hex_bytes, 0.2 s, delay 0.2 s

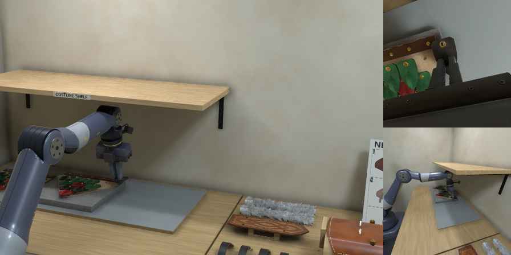R -236 605 1644, 8 97 24, 95 0 -30, 10. Base. Camera 684, 1 25 97, 100 -3 0

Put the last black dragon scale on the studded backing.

7F47E880D7FD7EE808FFF800800800
